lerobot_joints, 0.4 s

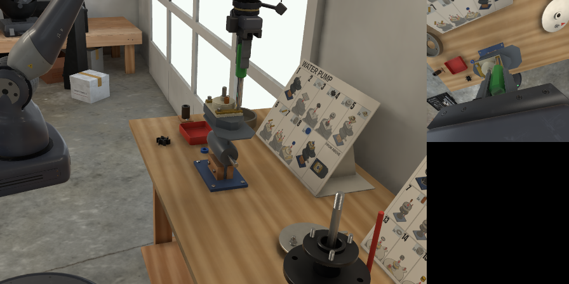R joints 22 44 41 0 95 -9, 585 -217 351, -1 0 -100, -24 -97 0, 25. Torso joints 501. Base. Camera -101 -1210 700, 47 77 -43, 86 -51 4
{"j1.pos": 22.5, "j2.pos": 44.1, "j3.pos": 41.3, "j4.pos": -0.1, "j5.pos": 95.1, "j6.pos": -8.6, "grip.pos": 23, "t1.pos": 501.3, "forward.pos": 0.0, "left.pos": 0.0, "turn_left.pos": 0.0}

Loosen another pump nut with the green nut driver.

{"j1.pos": 22.4, "j2.pos": 44.2, "j3.pos": 41.2, "j4.pos": -0.3, "j5.pos": 95.0, "j6.pos": 46.3, "grip.pos": 0, "t1.pos": 501.3, "forward.pos": 0.1, "left.pos": -0.2, "turn_left.pos": 0.0}
